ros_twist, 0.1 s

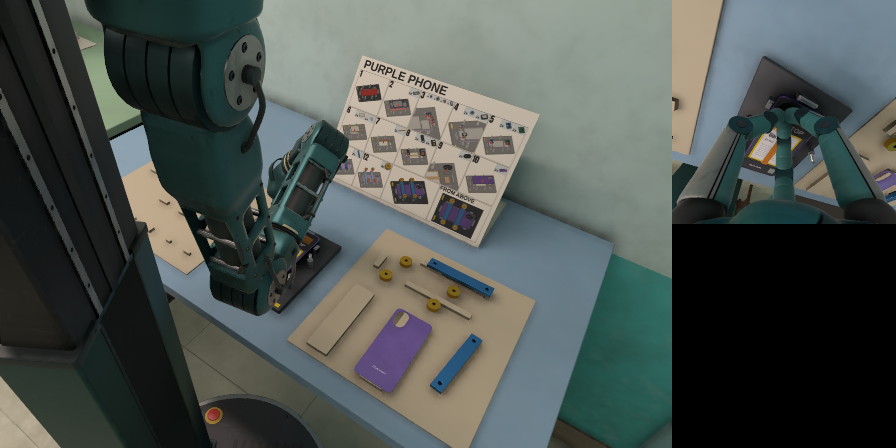R 128 324 46, 0 0 -100, 85 -52 0, 0, tips 0 -8 154, 8 4 154, -7 4 154. Base. Camera 212 -382 719, 0 73 -68, 100 5 6

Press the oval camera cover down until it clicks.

twist: {linear: {x: -0.002, y: 0.000, z: -0.020}, angular: {x: 0.00, y: 0.00, z: 0.00}}
gripper: {position: 0.000}
thumb: {thumb_x: 0.000, thumb_y: 0.014, thumb_z: -0.005}
index: {index_x: -0.013, index_y: -0.012, index_z: -0.005}
middle: {middle_x: 0.000, middle_y: 0.000, middle_z: 0.000}
cmd_vel: {linear: {x: 0.000, y: 0.000}, angular: {z: 0.00}}
